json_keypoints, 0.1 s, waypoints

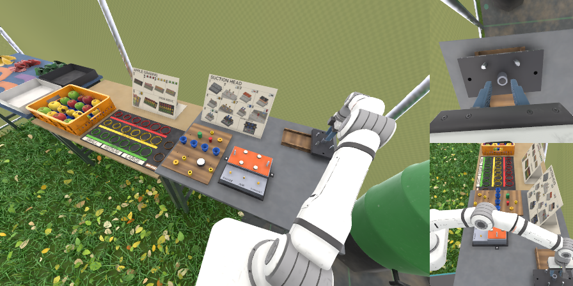R 744 -255 99, 0 1 -100, -99 12 0, 38. Base. Camera -2 172 737, 62 19 -76, 29 -96 0
{"arm": {"points": [744.0, -255.8, 219.1, 772.3, -258.0, 99.0, 715.0, -251.1, 99.2]}, "base": [0.0, 0.0, 0.000]}

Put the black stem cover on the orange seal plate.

{"arm": {"points": [741.4, -254.7, 199.5, 769.6, -257.8, 79.4, 712.4, -250.3, 79.6]}, "base": [-0.5, 0.0, 0.000]}
